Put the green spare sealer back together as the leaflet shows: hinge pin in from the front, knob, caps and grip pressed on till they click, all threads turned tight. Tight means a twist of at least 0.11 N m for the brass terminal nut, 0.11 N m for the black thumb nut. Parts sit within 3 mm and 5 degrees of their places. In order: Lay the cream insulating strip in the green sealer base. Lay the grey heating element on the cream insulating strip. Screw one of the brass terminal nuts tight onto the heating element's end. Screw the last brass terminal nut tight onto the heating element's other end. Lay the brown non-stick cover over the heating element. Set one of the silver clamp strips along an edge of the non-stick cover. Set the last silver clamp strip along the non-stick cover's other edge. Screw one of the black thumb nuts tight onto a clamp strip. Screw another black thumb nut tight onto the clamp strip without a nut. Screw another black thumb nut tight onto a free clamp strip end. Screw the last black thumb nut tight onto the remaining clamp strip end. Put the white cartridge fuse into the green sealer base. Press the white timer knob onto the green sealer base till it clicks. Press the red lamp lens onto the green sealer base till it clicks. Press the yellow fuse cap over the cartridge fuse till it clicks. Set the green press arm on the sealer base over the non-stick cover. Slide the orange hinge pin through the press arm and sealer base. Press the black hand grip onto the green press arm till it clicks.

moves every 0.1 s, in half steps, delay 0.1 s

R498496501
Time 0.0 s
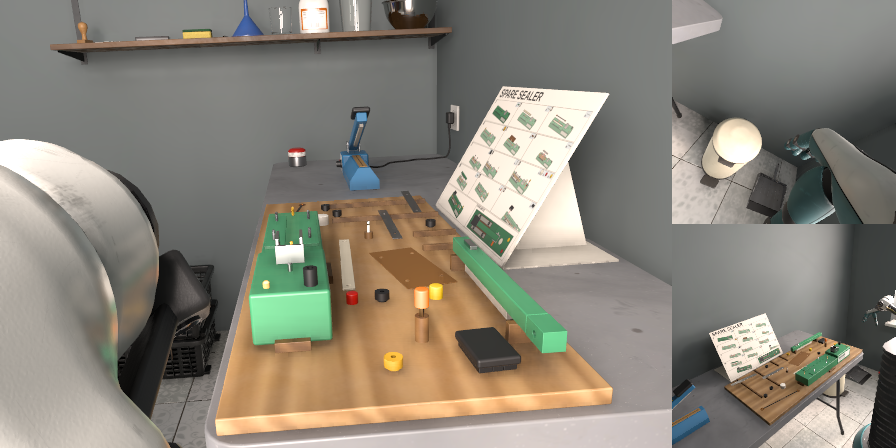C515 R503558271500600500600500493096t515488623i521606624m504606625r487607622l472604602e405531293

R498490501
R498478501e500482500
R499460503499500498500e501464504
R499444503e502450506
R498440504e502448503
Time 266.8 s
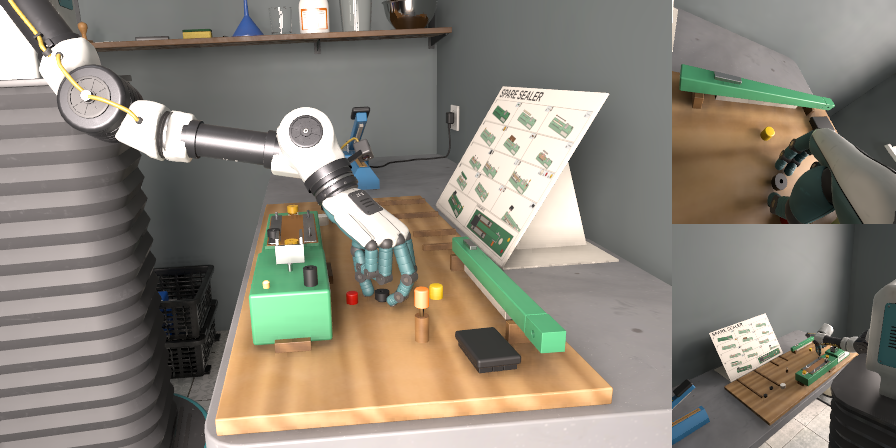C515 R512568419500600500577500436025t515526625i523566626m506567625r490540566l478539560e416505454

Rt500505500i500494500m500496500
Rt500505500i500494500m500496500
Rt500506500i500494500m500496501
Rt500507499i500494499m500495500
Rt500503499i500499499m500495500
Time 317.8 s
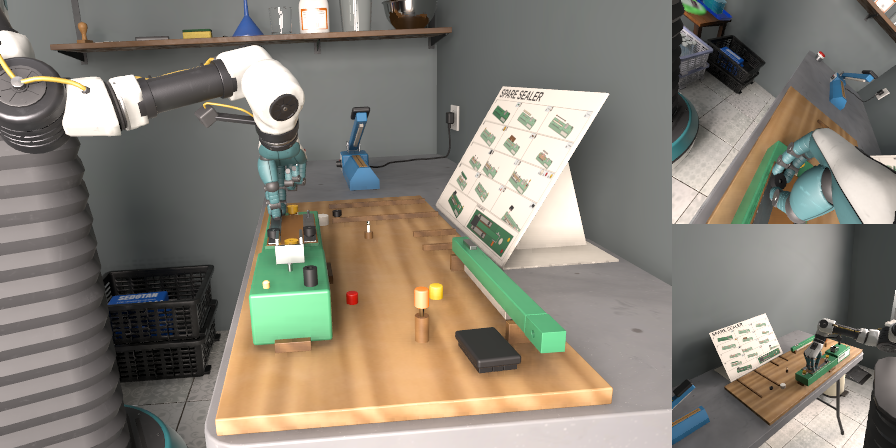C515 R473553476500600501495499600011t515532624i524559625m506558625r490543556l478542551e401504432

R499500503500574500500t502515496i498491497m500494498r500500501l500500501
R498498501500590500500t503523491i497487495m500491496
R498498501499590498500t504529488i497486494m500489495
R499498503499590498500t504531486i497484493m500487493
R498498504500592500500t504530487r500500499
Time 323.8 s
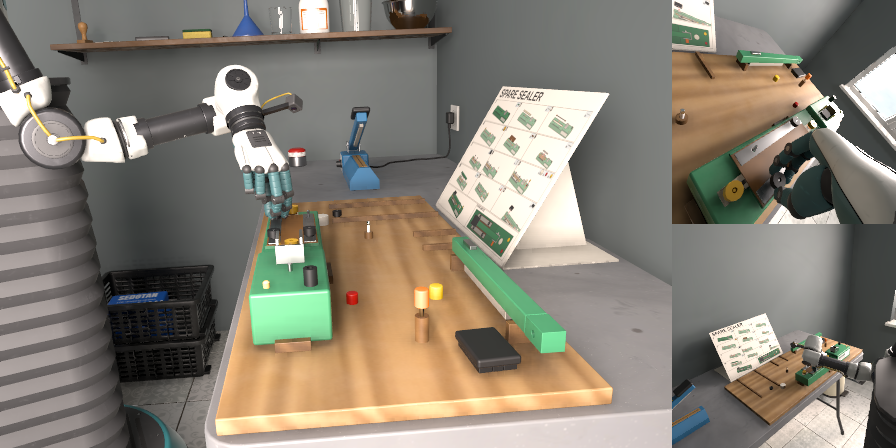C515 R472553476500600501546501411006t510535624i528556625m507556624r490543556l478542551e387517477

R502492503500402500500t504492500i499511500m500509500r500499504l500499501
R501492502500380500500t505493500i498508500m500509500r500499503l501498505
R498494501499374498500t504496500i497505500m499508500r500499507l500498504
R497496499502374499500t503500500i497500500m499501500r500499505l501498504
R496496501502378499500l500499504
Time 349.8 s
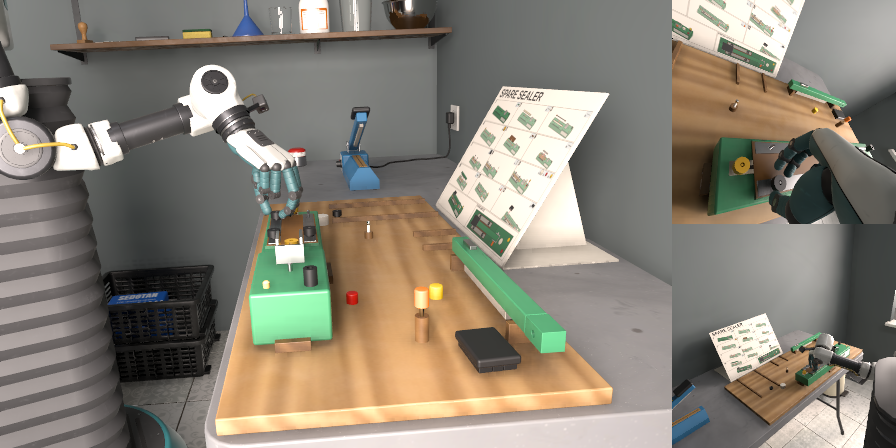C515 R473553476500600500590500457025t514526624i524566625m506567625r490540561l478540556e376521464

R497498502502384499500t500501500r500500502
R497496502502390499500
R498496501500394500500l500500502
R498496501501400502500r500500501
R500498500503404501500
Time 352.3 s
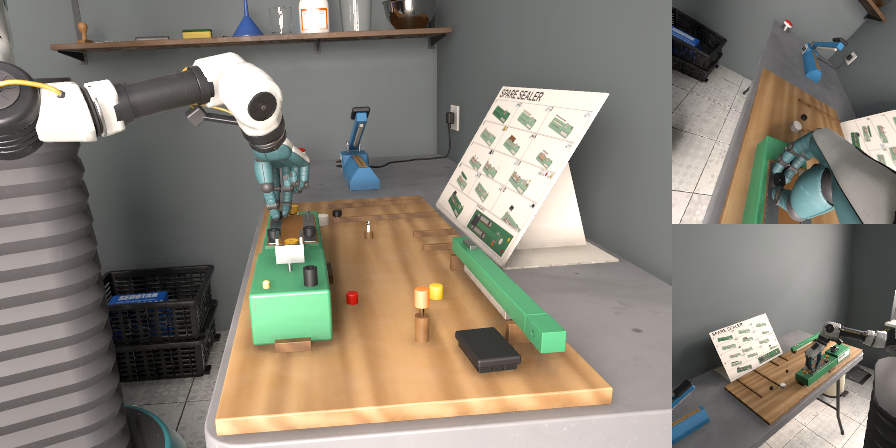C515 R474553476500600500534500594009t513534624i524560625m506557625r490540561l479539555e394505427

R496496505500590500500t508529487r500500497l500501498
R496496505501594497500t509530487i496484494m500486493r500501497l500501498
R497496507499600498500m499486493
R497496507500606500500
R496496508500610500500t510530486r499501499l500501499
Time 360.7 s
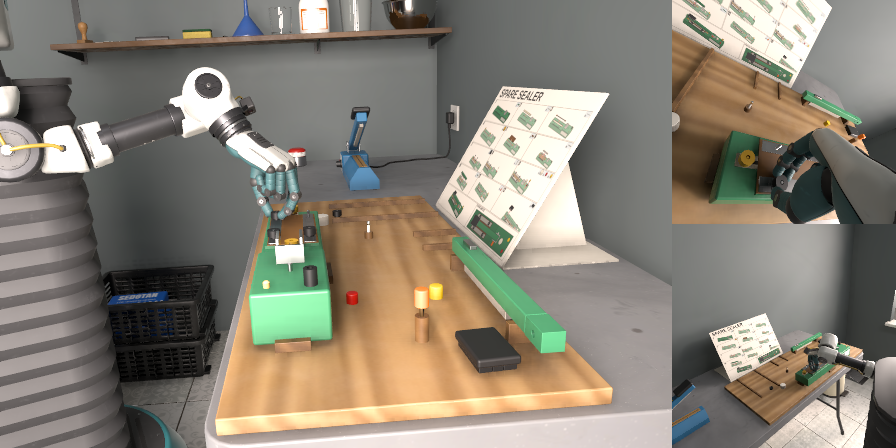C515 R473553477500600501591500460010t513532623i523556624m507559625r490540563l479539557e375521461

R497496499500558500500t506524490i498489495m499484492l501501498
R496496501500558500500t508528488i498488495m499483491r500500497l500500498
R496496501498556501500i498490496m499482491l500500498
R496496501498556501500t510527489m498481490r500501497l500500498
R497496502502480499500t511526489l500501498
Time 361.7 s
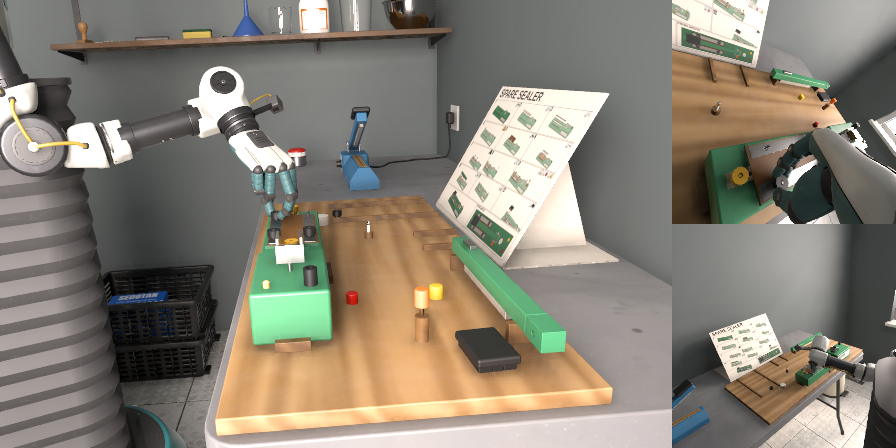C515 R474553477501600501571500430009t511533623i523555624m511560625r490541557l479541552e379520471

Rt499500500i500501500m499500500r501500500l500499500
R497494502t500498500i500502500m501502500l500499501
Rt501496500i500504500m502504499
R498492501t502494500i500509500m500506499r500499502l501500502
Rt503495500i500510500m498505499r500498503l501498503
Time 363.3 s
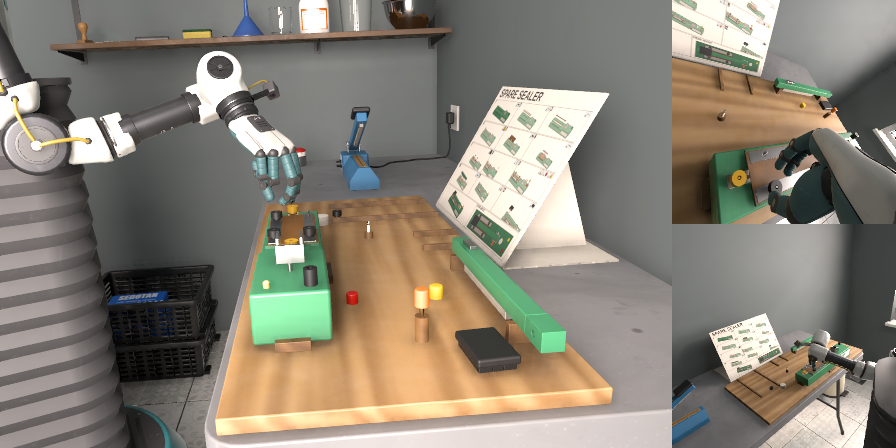C515 R474547478501600501576500435026t515527624i524567625m507567625r490540566l479539560e380520472

R529502563500442500500
R530514567500440500500i500501500
R531518569502438499500
R532522568502438499500
R531522566502438499500
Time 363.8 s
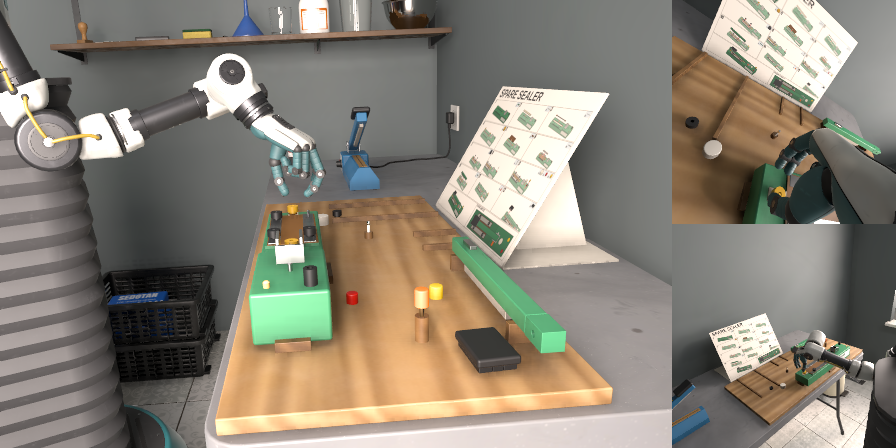C515 R482549495499600500599501484029t515525624i524569625m507569625r490540566l479539560e383519476

R531522566500440500500
R531522566500440500500
R531522566502438499500
R530520564502438499500
R530520564502440499500
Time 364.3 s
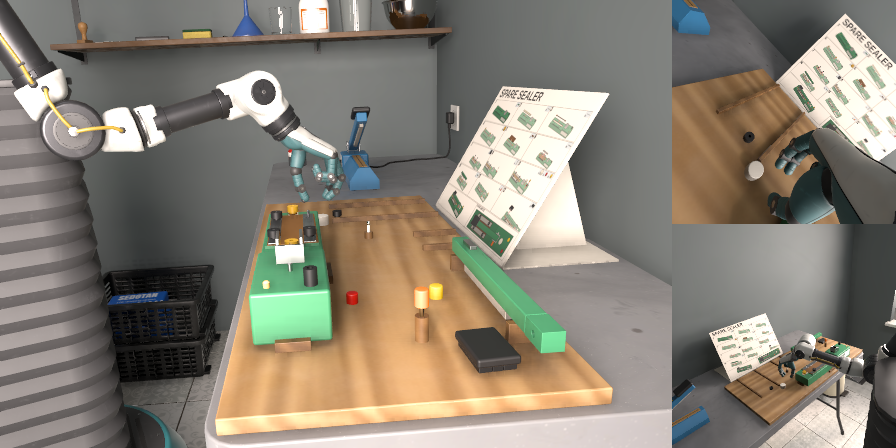C515 R490555512499600500593501537029t515525624i524569625m507569625r490540566l479539560e391516479

R530520567502440499500
R527520564502442499500
R527518559502444499500
R520514547502454499500
R514508534500468500500
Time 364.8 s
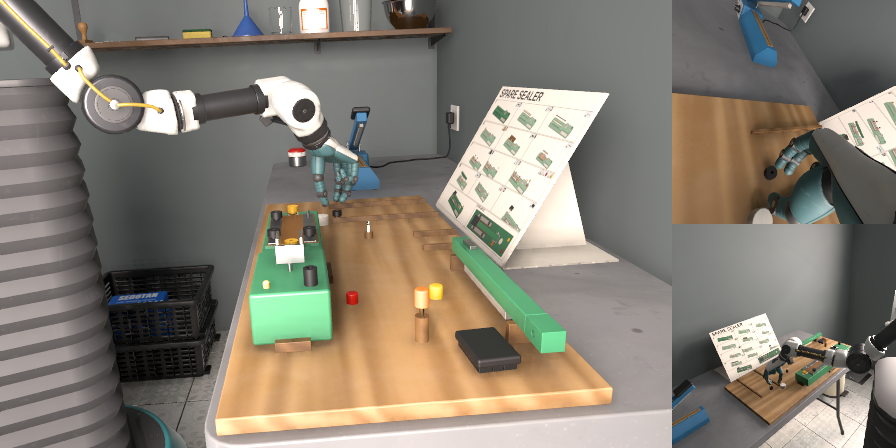C515 R498561527499600500563501578029t515525624i524569625m507569625r490540566l479539560e406506485

R505504518500484500500
R500498507
hold
hold
hold
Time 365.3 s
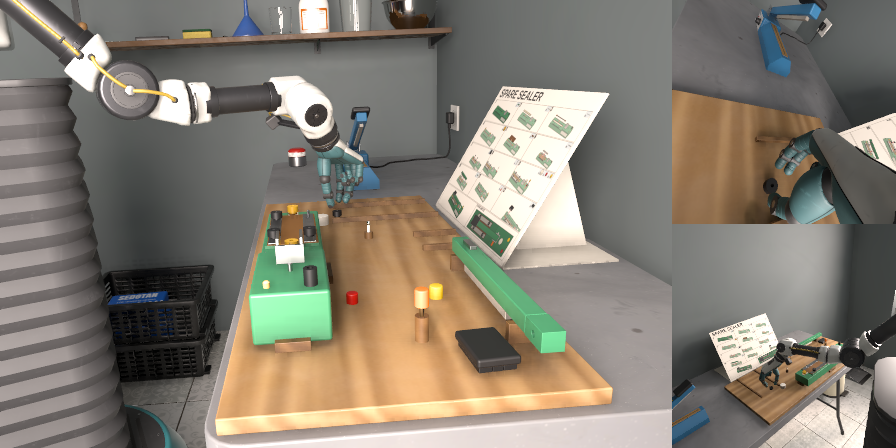C515 R499562530499600500555501584029t515525624i524569625m507569625r490540566l479539560e412501488

R497504499502500499500
R499510498
R498516497
R498514501
R497516499
R498514501
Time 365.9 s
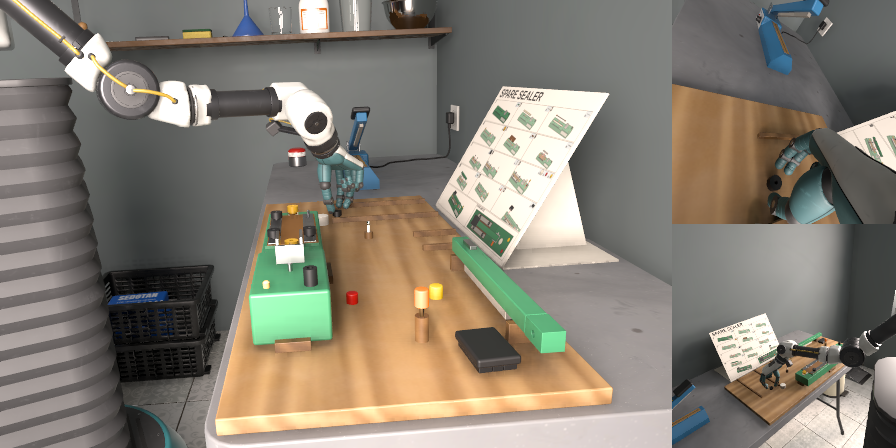C515 R499565530500600500555500584029t515525624i524569625m507569625r490540566l479539560e413501488

R497510499
hold
hold
Rt500504500i500495500m500496500
hold
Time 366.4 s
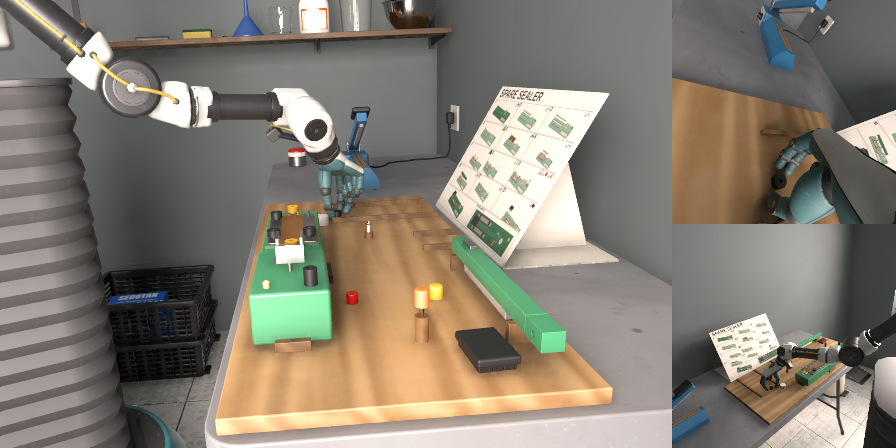C515 R499568530500600500555500584029t515525624i524569625m507569625r490540566l479539560e414500488

Rt500504500i500495500m500496500
Rt500504500i500495500m500496500
Rt500504500i500495500m500496500
Rt500504500i500495500m500496500
Rt500504500i500494500m500496500
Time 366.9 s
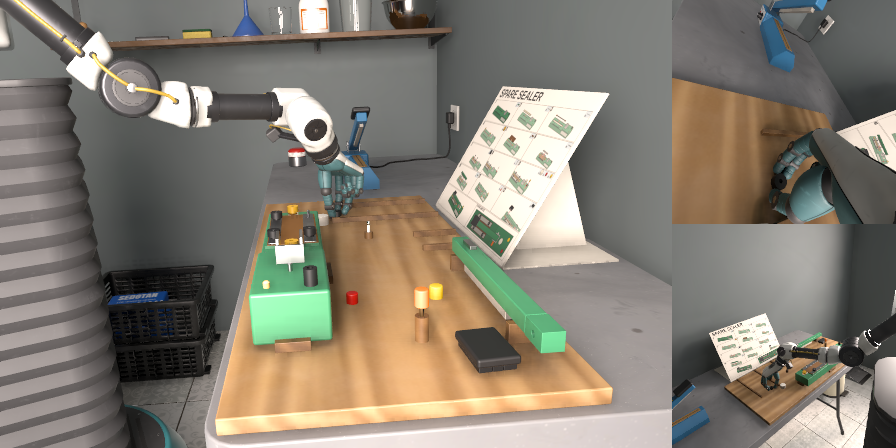C515 R499568530500600500555500584017t515530624i524561626m507562625r490540566l479539560e413500488

Rt500501500i500499500m500496500
Rm500495500
Rm500495500
Rt500504499i499496499m499500500
Rt501509498i499494499m499499499r500500499l500500499
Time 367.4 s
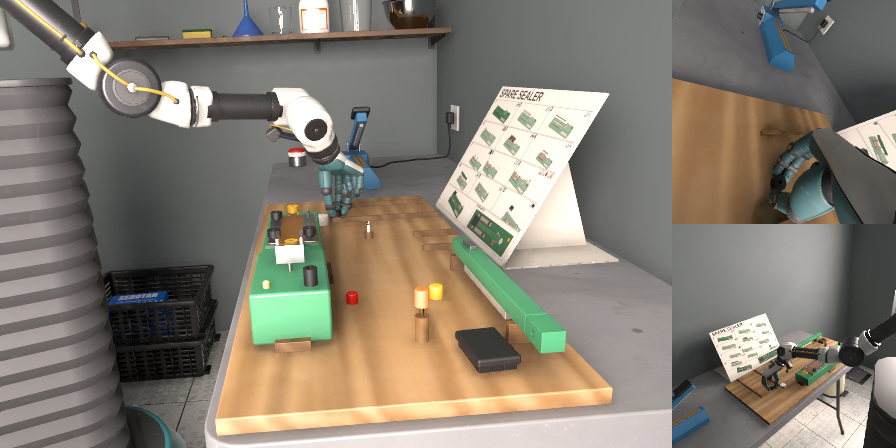C515 R499568530500600500555500584014t515530625i524560626m507558626r490540566l479539560e414500488

Rt501511497m499498498r500500497l501500497
Rm500497498
Ri499494498r500500497
Rt501509498r500500497l501501497
Rm500497499
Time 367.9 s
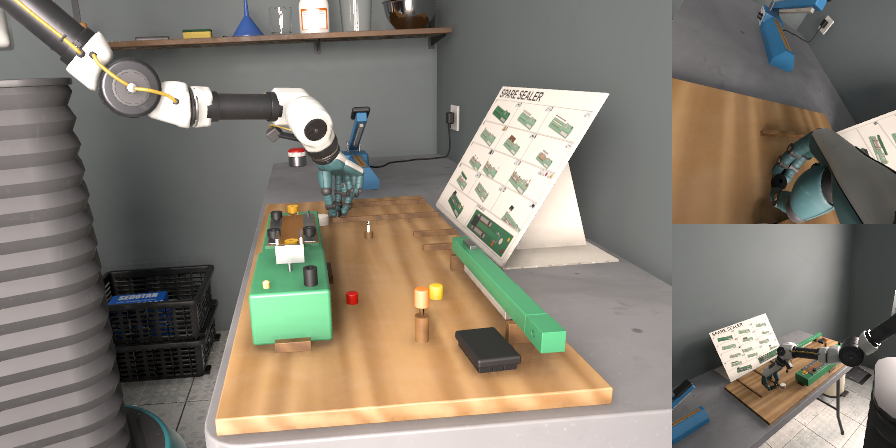C515 R499568530500600500555500584012t515531624i524558626m506558625r490540563l479539557e413500488

Rr500500497
Rr500500497l500500498
hold
R498486501500498500500
R497466499500496500500r500501498l500501499
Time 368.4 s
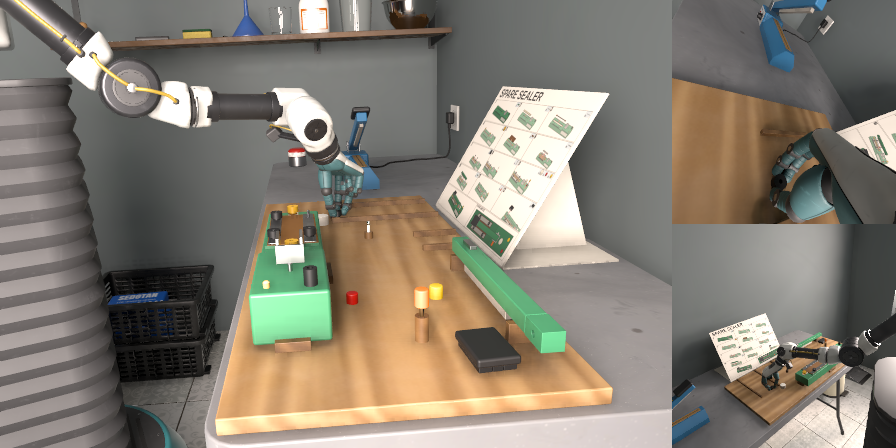C515 R499568530500600500555500584012t515531624i524558626m506558625r491540559l479540553e413500488

R494444485499490498500
R486432456499478498500
R480434422500468500500r499501499l500501499
R474446392501462502500t501511497i498493497m500496498
R467464375501460502500t501512496r499501499l500501499
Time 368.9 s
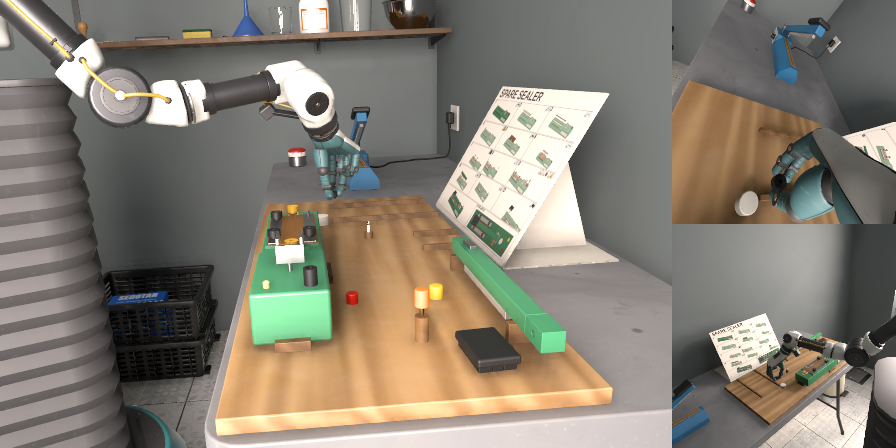C515 R497555519501600500540500592012t515531624i524558626m506558625r490541557l479541552e412504480

R465476369500458500500r500502499
R466482370500458500500
R467482372499458503500t501512497i499492498
R471484388501464502500
R478488416501474502500
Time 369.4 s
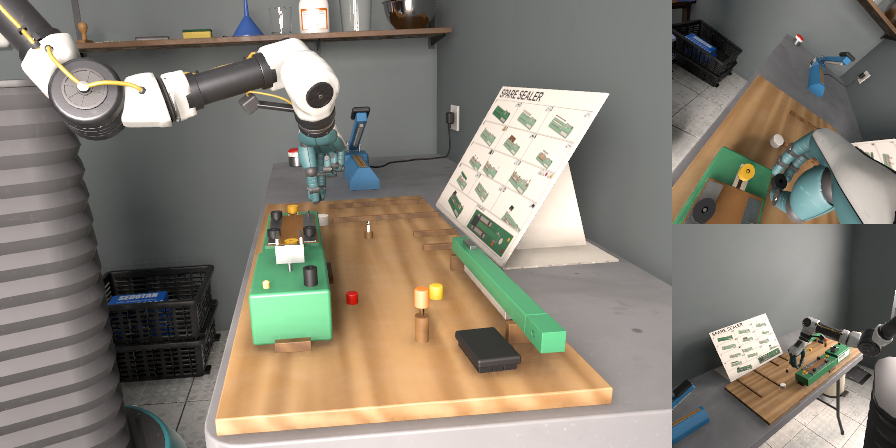C515 R489550487500600500505500600011t515532624i524558626m506558625r490543556l478542551e412503452

R484492448501484502500
hold
R497496495
R498496501
hold
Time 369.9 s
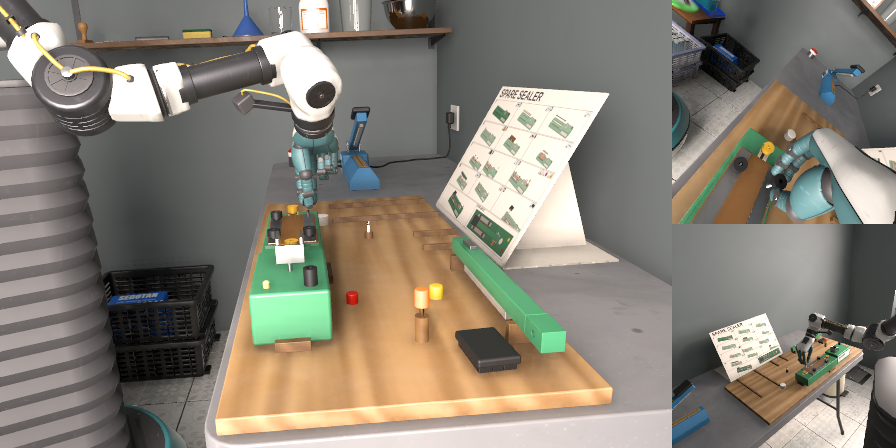C515 R487549477500600501495499600011t515532624i525558626m506558625r490543556l478542551e413500443

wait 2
R497498499
R497502499
R496506501
R496508501
R496508501
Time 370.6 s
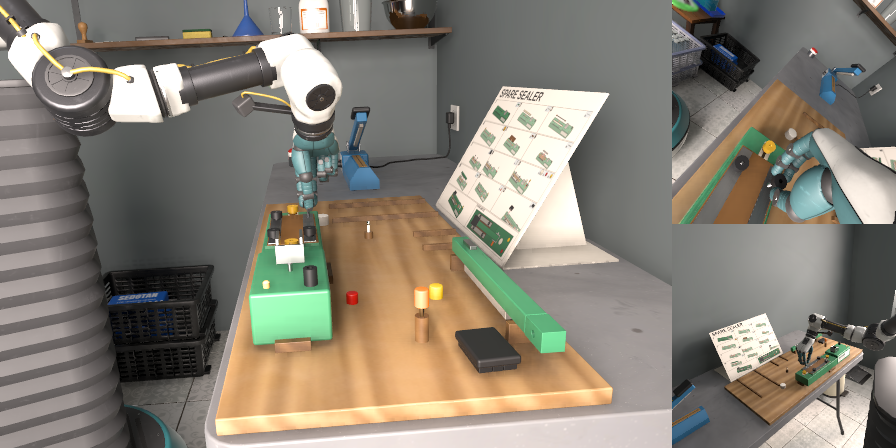C515 R487550477500600501496499600011t515532624i525558626m506558625r490543556l478542551e413500443

R497506499i497492497
R498508501
R498506501
R498504501499500498500t501510497m500497499
Rt501509497i499493497
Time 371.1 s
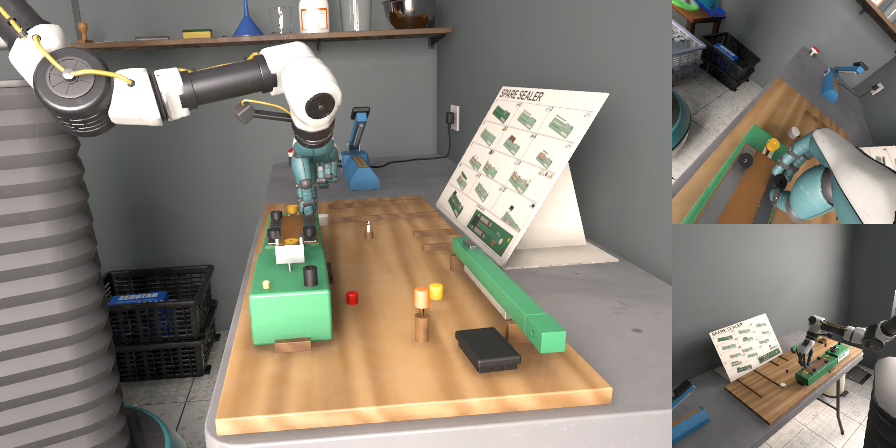C515 R487553477500600501496499600011t515532624i523559626m506558625r490543556l478542551e413501444

hold
Rt501510497i499492497
Rt500508498i499493498m500498499
R498496501500506500500t500511498i498492498m500497499
R498498501500534500500t501518495i497488496m500493497r500500501l500500501
R498498501500568500500t502525491i497485494m499490495
R498498501499586498500t503528489i497483493m499489495l501500500
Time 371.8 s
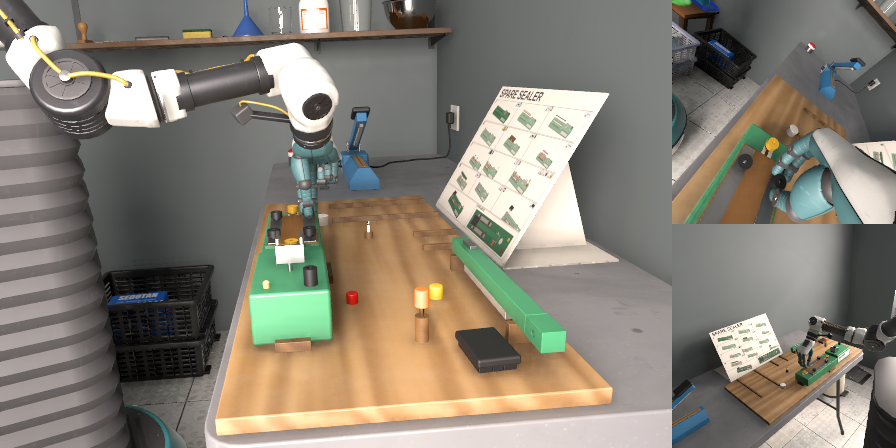C515 R487553477500600500504500600011t515532625i524558626m506558625r490543556l478542551e410502442

R498498501499588498500t504530487i496482492m499488494r500500499l500500499
R498498501502586499500t504531486i495482492m499487493
R499498503502588499500
R499498503499590498500
R499498503499594498500m500487494
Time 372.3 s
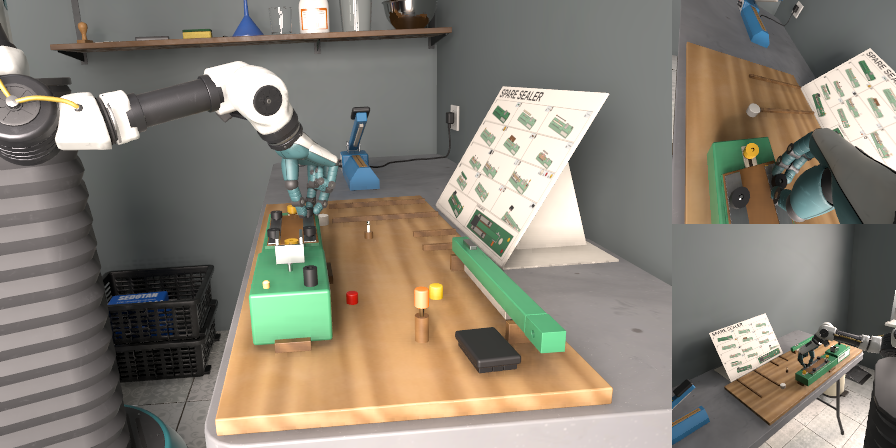C515 R487553477500600501566500575009t514533624i524557626m505557624r490543556l478542551e394509437

R501498502500600500500
R501498502500602500500
R501498502498608501500
R501498502497612499500
R501498502497616499500
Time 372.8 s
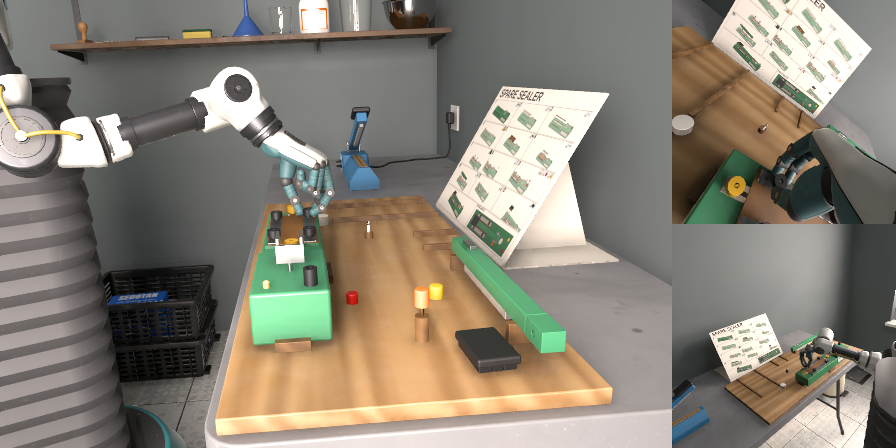C515 R487553477501600501600499490008t514533624i524557625m505557624r490543556l478542551e386518456

R501498502498616501500
R501498502498616501500
R501498502498616501500
R501496502498616501500
R499496503499614503500t504524491i497487494m501491495
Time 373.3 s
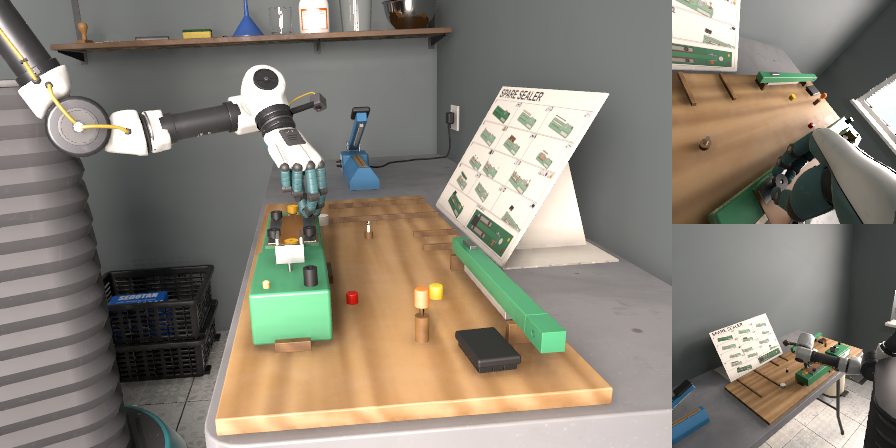C515 R487553477501600500545499411009t513533624i524556625m504557624r490543556l478542551e397513478

R498496501499610503500t502508498i499496499m501497499
R498496501501594502500t501499500i500501500m500501500
R499492503501524502500t501497500i500503500m499502500
R498490504501446502500t501495500i500505500m499504500
R495492503501402502500t502494500i500509499m500506499r500500503l501498502
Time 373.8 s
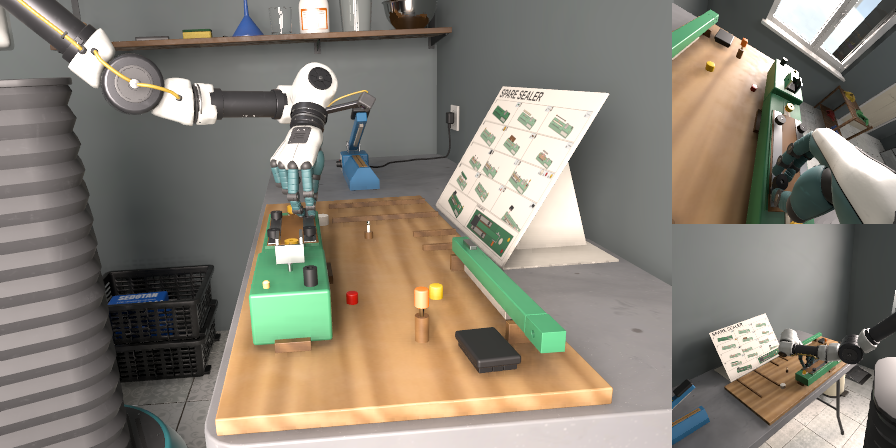C515 R487553477501600499472499404013t512531624i524559626m504560625r490543556l478542551e415500486

R494494502501388502500t502496500i500507500m501506499r500499504l500499503
R496496501500384500500t501499500i500504500m502505500r500498507l501498506
R496498498498384501500t501501500m502501500r500499504l500499504
R497498499500384500500m501499501r499500504
R497498499500382500500r500500502l500500502
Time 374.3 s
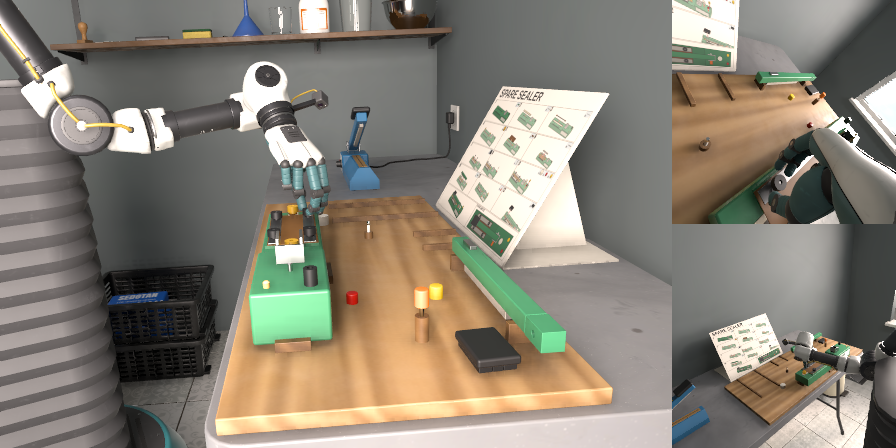C515 R487552477500600500561500421025t515527624i524567625m506567625r490541562l478540556e394515476

R496498501500382500500r500500502
R496498501500384500500r500500502
R498498501503388501500r500500502l501500502
R499498503503392501500r500499501
R498498501501398502500r500499501
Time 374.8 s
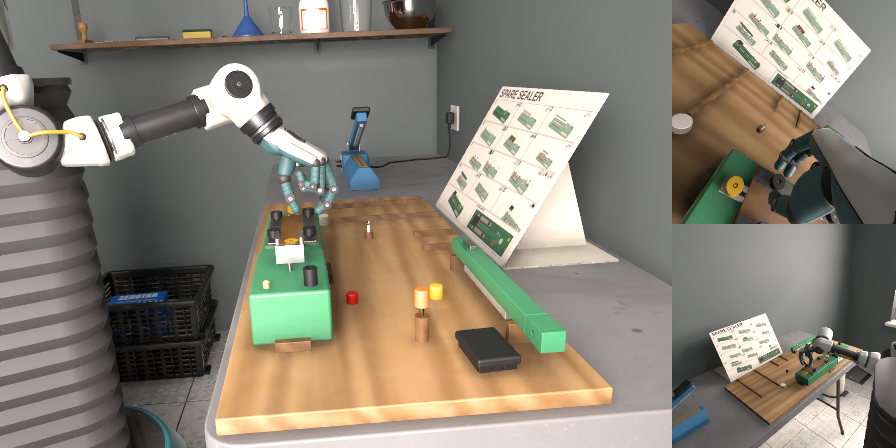C515 R487552477500600499600500509024t515527624i524566625m506566626r490541565l478539558e387517452

R498498501501404502500
R498498501502408503500
R500498500502410503500
R500498500502410503500
R500500500502412503500t500504500i500495500m500494500
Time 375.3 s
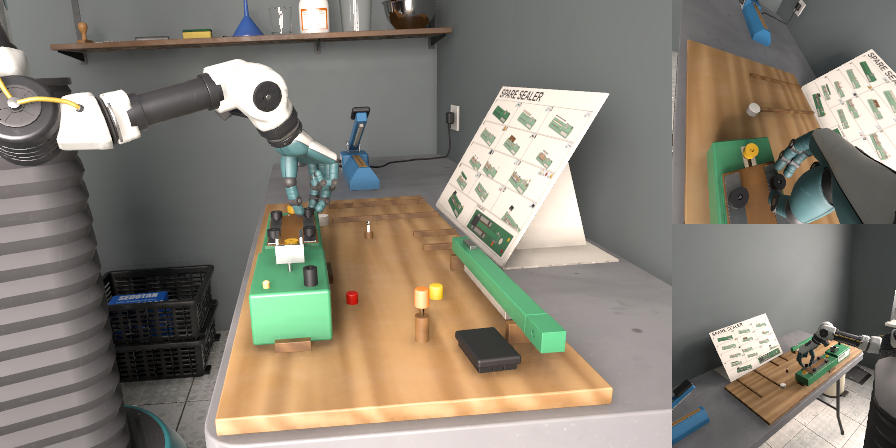C515 R487552477501600498559501580024t515527624i524566625m506566626r490540566l479539560e397508436

R498498501502410503500
R498496501502414503500t500504500i500495500m500494500
R498494504503442501500t500504500i500494500m500494500
R497496502501476502500i500499500m500494500
R496496501t500499500m500494500
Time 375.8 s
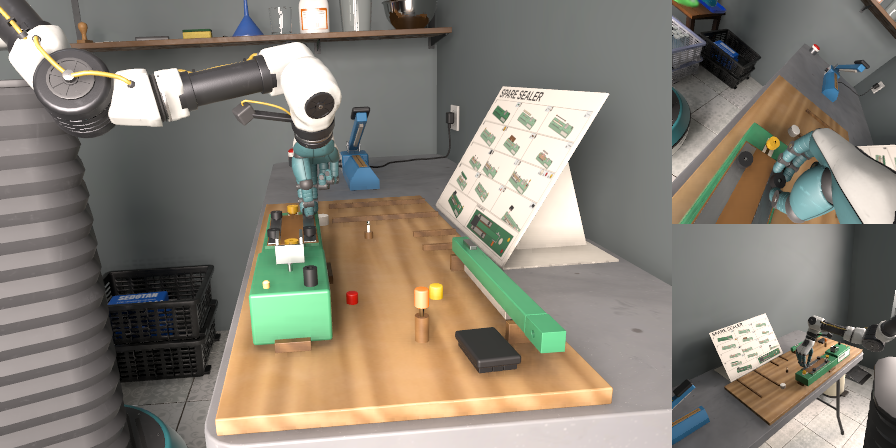C515 R487553477501600500493500600014t515531624i524562626m506559626r490540566l479539560e413501444

Rt500506498i499495498m500497498
Rt502518494i498489497m500492495r500500497l500500498
R497498499500520500500t503529489i497485495m499487492
R497496499500554500500t504532486i497484494m499485491r500500497l501500497
R497496499499582498500t503527490i498487495m499488494r500500497l501500497
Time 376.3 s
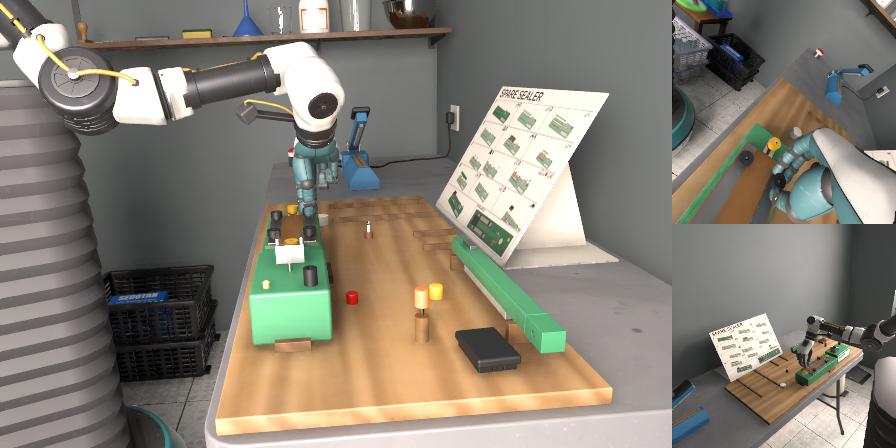C515 R487553477500600500495500600010t515532624i524559625m506556625r490540564l479539558e413501444

R496496501499590498500t503529488i497485494m499487493r500500497
R497496502502588499500t503530486i497484493m499486492r500500497l500500498
R497496502502588499500r500500497l500500498
R498496504499590498500l500500498
R498496504499592498500t504529487m500485492r500501497l500501498
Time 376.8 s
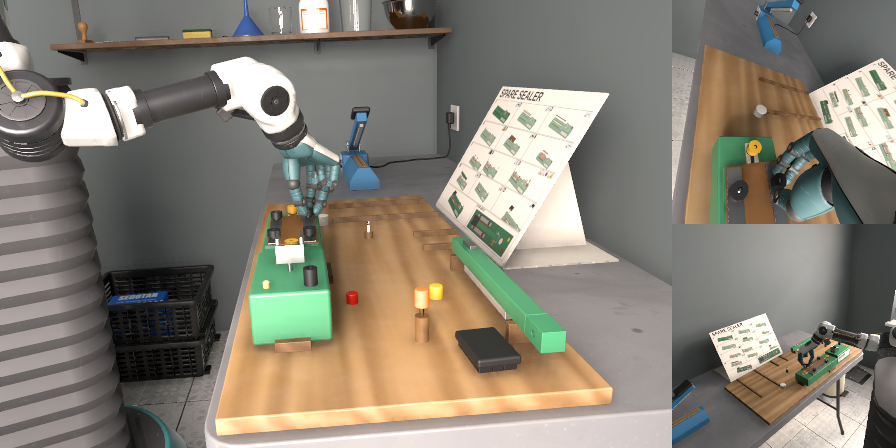C515 R487553477500600500564500577008t514534624i524558625m505556625r490540560l479540555e396508436

R498496504499598498500
R498496504499602498500
R498496504500606500500t506530487i496485494r500501499l500501498
R498496504500612500500
R499496506500616500500
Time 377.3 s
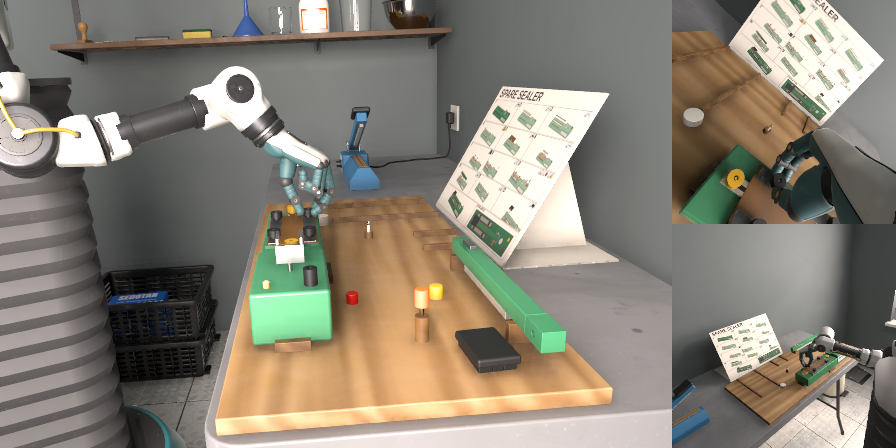C515 R487553476500600500600500502009t514534624i525558625m509558625r490541557l478541552e386517453

R499496506497616499500r499501499
R502496506498616501500
R502496506498618501500
R502496506498618501500t507530486r500501499
R503496505498616501500
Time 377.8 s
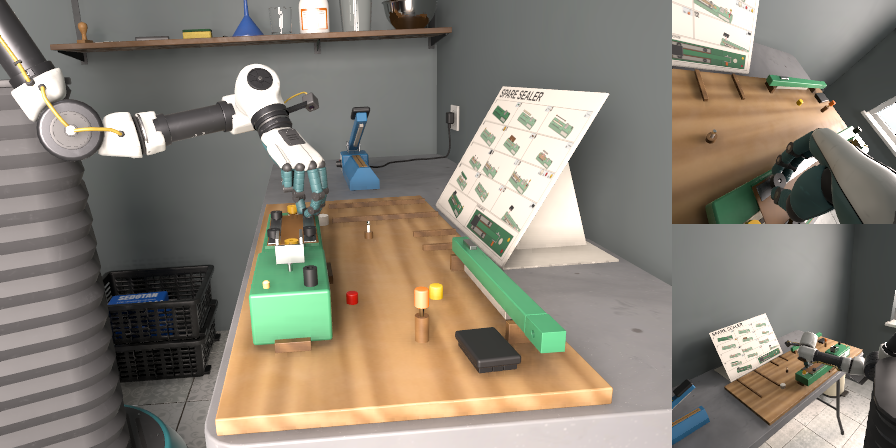C515 R486553477500600500555500416009t514533624i525558625m509557625r490542556l478541551e395514476

R503496505500612500500t504516495i498493498m498491496
R503496505500610500500t499500500i500501500m500499500r500499500
R504494502500564500500t500498500i500502500m500502500
R502492503500484500500t500496500i500504500m501504500
R501492502500418500500t502493500i500507500m500508499r500499502l500499501
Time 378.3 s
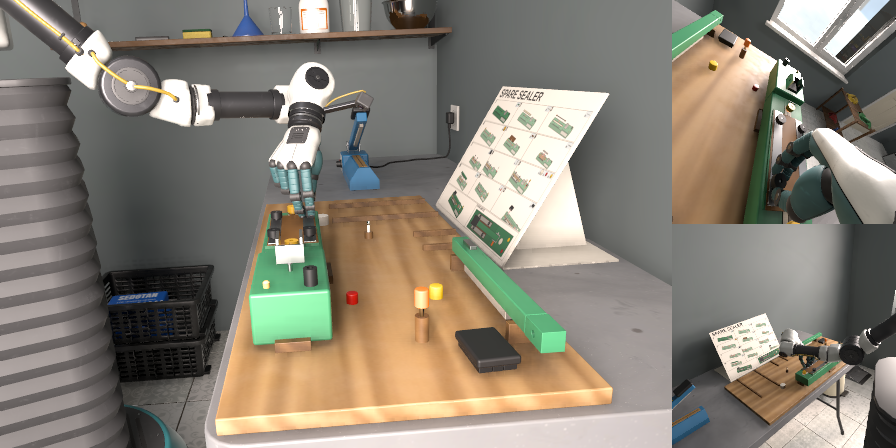C515 R486553477501600500470500405012t512532624i525559625m508560626r490542556l478541551e415500486

R497492502499390503500t503494500i499507500m499507499r500499503l500499503
R494494502498386501500t502498500i499504500m499505499r500499507l501498506
R496496501500384500500m498501500
R497496499500384500500m499499500
R497496499500382500500m499498500r500500502l500500502
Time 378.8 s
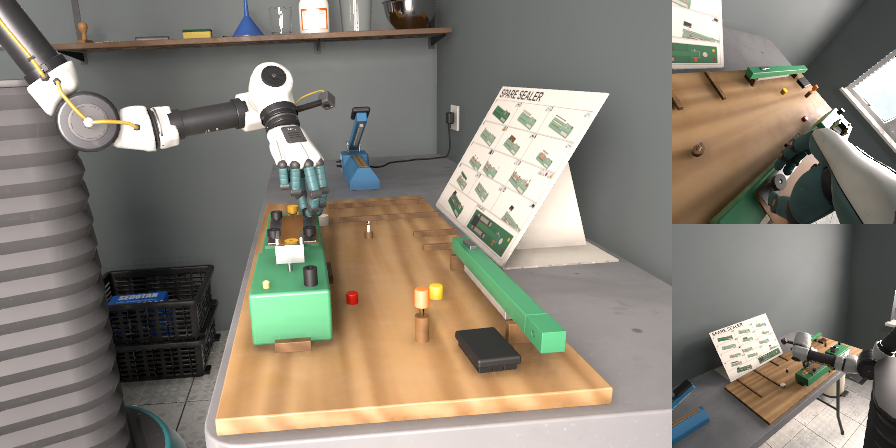C515 R487552477500600500552500415026t515526624i524566625m508568625r490540562l479539556e396514477

R497498499500382500500r500500502l500500502
R498498501502384499500t500501500r500500502
R498498501502386499500r500500502l500500502
R498496501502390499500
R498496501500394500500r500500501
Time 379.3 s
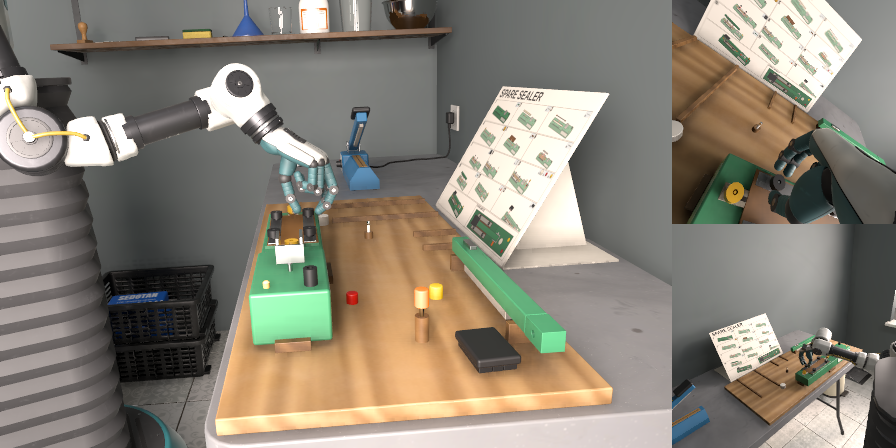C515 R487552477500600499600500499024t515527624i524566625m507566625r490540565l478539559e386517454

R498496501501400502500
R498498501502406503500
R498498501504410502500
R500498500503410501500
R500500500501412502500
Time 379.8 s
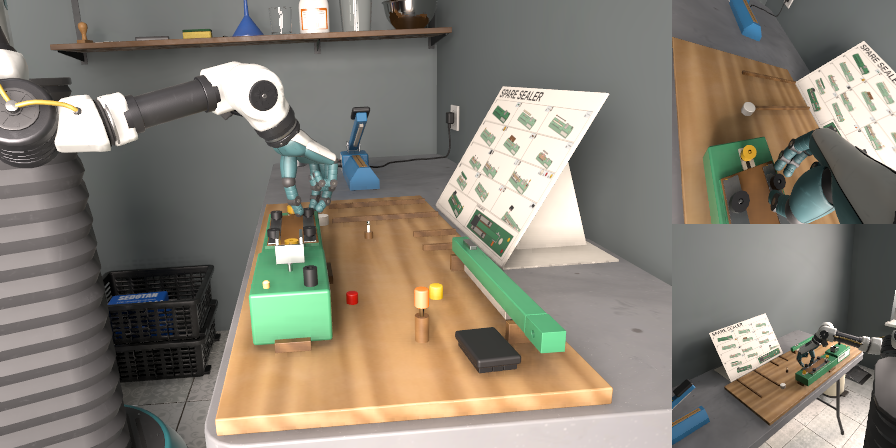C515 R487552477500600499565501576023t515528624i524566625m507566625r490540566l478539560e396509436

R500498500501412502500t500504500i500495500m500495500
R499498503501408502500
R499496503501426502500m500495500
R498494504501460502500t500503500i499495500m500495500
Rt500498500i500495500m500495500
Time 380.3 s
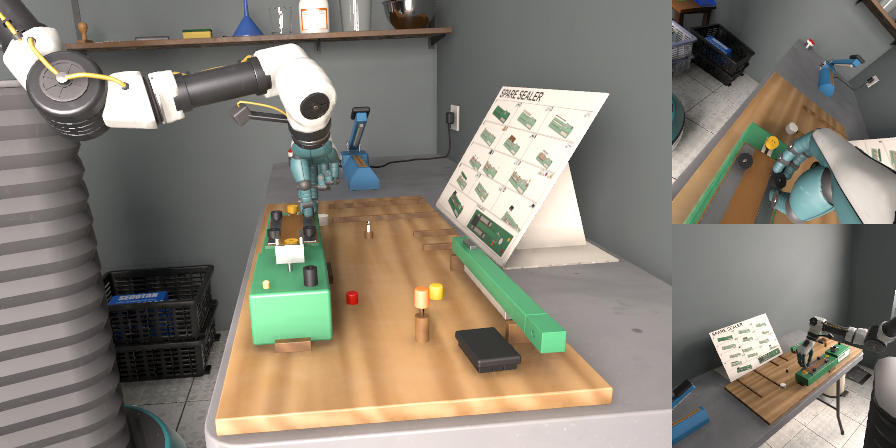C515 R487553477501600499501501600016t515531624i524562625m507562625r490540566l478539560e412501444

Ri499500500m500495500
Rt500501500i500498499m499500500
R497496499500506500500t501513497i498493498m499495498r500500499l501500499
R497498499500536500500t502525492i498486495m499489494r500500497l501500497
R497498499500570500500t502524491
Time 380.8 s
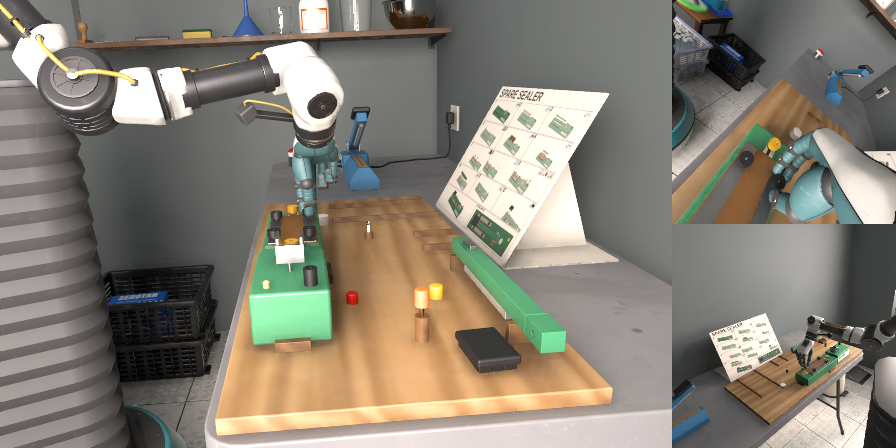C515 R487553477500600500492500600013t515531624i524560626m506558626r490540566l478539559e413501444

R497496499500588500500i498487495r500500497
R496496501500590500500t504525490i497486494m499489494r500500497l501500497
R497496502500588500500t504528488i496484494m499487493
R497496502499588498500t505529487i496483493m499486492r500500497
R497496502501592497500r500500497l500500498
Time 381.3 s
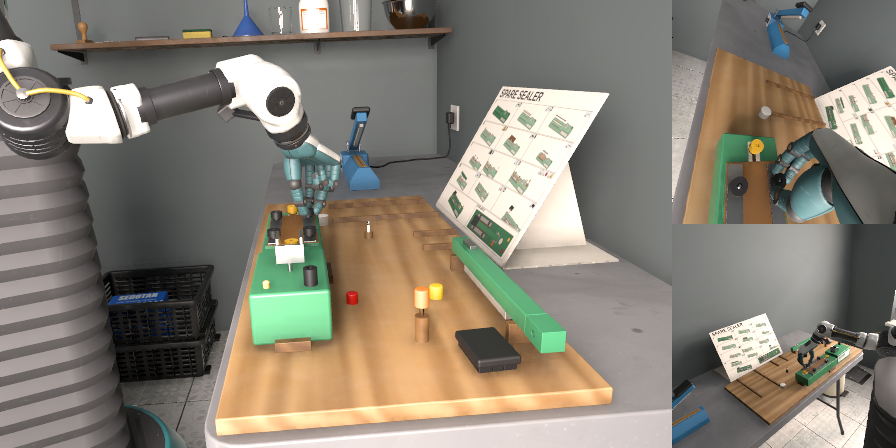C515 R487553477499600500557501582009t514534624i524559625m505557625r490540561l479539555e398507436

R498496504501596497500m500487493l500500498
R499496503499600498500
R499496503497604499500t503528488r500501498l500501499
R501496504497610499500
R501496504499614498500
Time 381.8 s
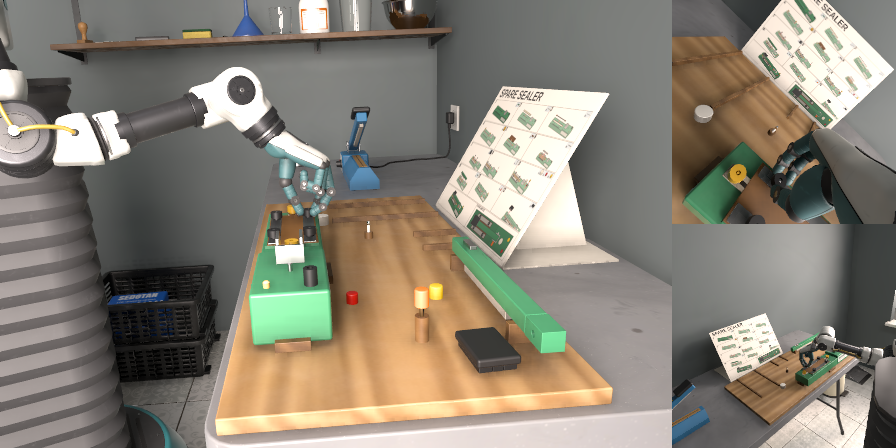C515 R486553477500600500599500512008t516534623i524559626m504556624r490540558l479539553e387517450

R499496503499616498500m502488494r499501499l500501499
R501496502500618500500
R502496503498620501500
R501496504498618501500m499488494r500502499l500501499
R502496506498616501500
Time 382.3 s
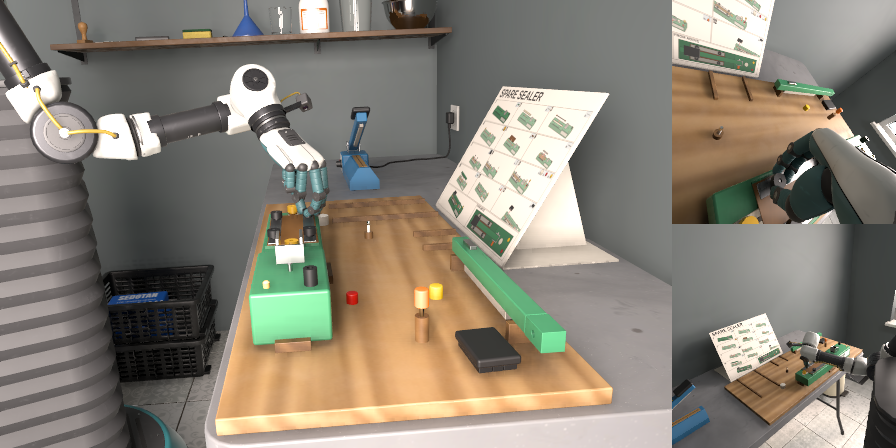C515 R486553477500600501563501422009t515533624i524559625m507556625r490541557l478541551e393515475

R503496505498616501500t502522491i497487495m499491495r500501500
R502496503498612501500t501508498i499496499m500497499r500499500
R501494502500596500500t501498500i500501500m501501500l500499501
R501492502500524500500t501496500i500503500m501502500r500499500
R499492503500448500500t501495500i500505500m501504500
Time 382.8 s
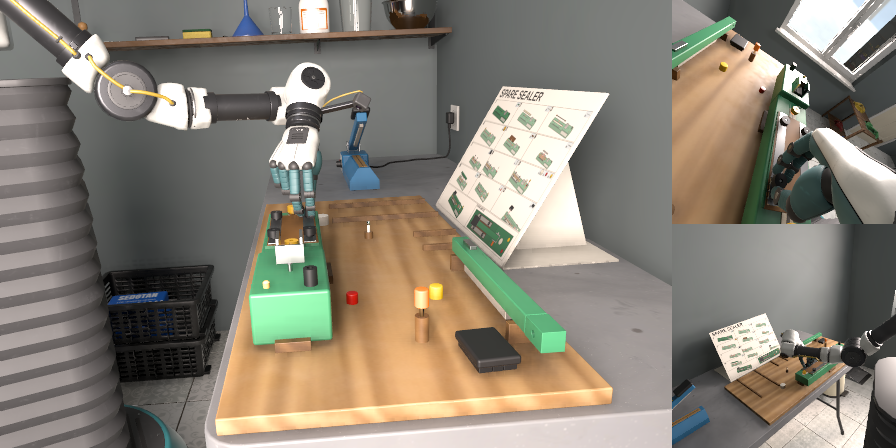C515 R487553477501600500473500404011t514533624i524560626m506558625r490542556l478542551e415500486

R498492501500400500500t501494500i500506499m501507499r500499504l500500503
R497492502500388500500t501497501i500505500m501507500l501499503
R496496501498384501500i500502500m500506500r500499507l501499506
R496498501497384499500t500501500m500501500
R497498499499382498500t500501500r500500504l501499504
